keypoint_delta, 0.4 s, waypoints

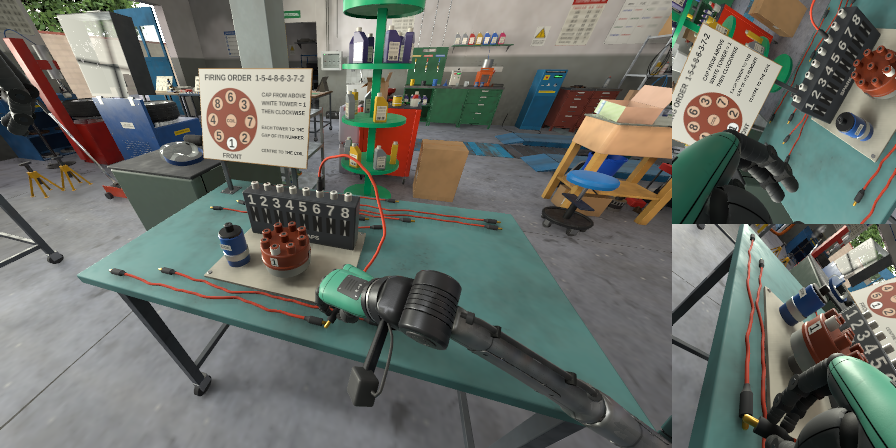R 0 379 260, -5 95 32, -80 -23 55, 8, tips 15 36 124, 24 58 125, 7 59 125, -10 41 57, -22 41 52. L -386 51 269, -26 96 13, -53 -3 -85, 24, tips 15 -27 124, 24 -66 125, 6 -66 125, -10 -40 66, -22 -39 59. Base. Head 0 22. Camera 1232, 0 57 82, 100 0 0

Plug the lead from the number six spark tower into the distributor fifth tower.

R443427522524467567534470554t503523490i498489496m498488495r499502499l500501498 L500500500497500497502500504t500500500i500500500m500500500r500500500l500500500 B500500500
